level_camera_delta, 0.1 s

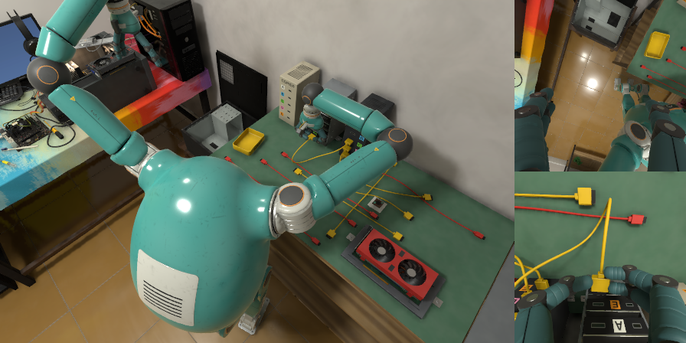R 173 833 807, 8 99 11, -78 -1 63, 16, tips 0 -18 129, 12 12 129, -12 17 131. L -401 502 868, 0 100 0, 91 0 -41, 126, tips 0 75 145, 12 -74 147, -12 -74 147. Base. Camera 1722, -3 79 62, 100 4 0

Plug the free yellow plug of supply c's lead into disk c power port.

R506542508501499500485t500510495i500497498m500488494 L500500499 B500500500
